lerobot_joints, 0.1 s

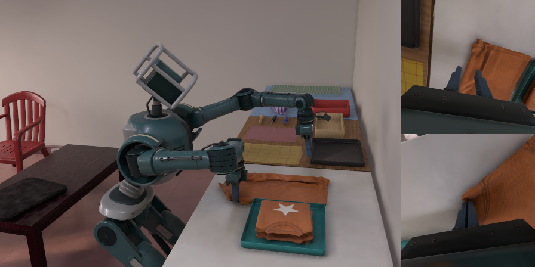R joints 102 17 -102 116 -84 77 -82, 328 -6 16, 1 0 -100, 0 100 0, 2. L joints 106 36 -99 70 98 -89 34, 587 248 131, 13 -1 -99, 1 -100 1, 31. Torso joints 218. Base. Camera 626 -1529 781, -26 92 -31, 97 26 -3
{"right_j1.pos": 101.6, "right_j2.pos": 16.7, "right_j3.pos": -102.4, "right_j4.pos": 116.5, "right_j5.pos": -84.3, "right_j6.pos": 76.9, "right_j7.pos": -82.1, "right_grip.pos": 2, "left_j1.pos": 106.4, "left_j2.pos": 36.5, "left_j3.pos": -98.6, "left_j4.pos": 70.2, "left_j5.pos": 98.5, "left_j6.pos": -89.3, "left_j7.pos": 33.5, "left_grip.pos": 29, "t1.pos": 217.5, "forward.pos": 0.0, "left.pos": 0.0, "turn_left.pos": 0.0}

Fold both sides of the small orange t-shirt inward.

{"right_j1.pos": 101.3, "right_j2.pos": 16.6, "right_j3.pos": -102.7, "right_j4.pos": 116.3, "right_j5.pos": -84.5, "right_j6.pos": 76.7, "right_j7.pos": -82.1, "right_grip.pos": 0, "left_j1.pos": 106.1, "left_j2.pos": 31.8, "left_j3.pos": -99.5, "left_j4.pos": 67.4, "left_j5.pos": 99.0, "left_j6.pos": -87.4, "left_j7.pos": 35.4, "left_grip.pos": 29, "t1.pos": 218.1, "forward.pos": 0.1, "left.pos": 0.0, "turn_left.pos": 0.0}
